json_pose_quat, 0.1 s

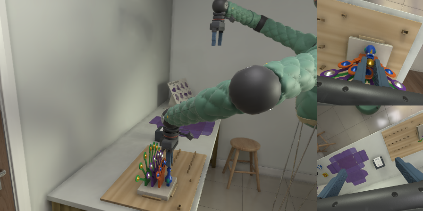R 633 -108 663, 0 0 -100, 0 100 0, 110. L 631 463 150, 0 1 -100, -19 98 1, 16. Camera 198 1366 688, 46 -84 -26, -87 -49 3
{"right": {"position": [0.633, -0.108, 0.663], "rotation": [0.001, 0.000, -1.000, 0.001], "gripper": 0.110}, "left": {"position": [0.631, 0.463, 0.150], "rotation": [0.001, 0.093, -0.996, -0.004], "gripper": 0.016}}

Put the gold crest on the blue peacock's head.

{"right": {"rotation": [0.001, 0.000, -1.000, 0.000]}, "left": {"position": [0.630, 0.464, 0.147], "rotation": [0.000, 0.093, -0.996, -0.002], "gripper": 0.036}}
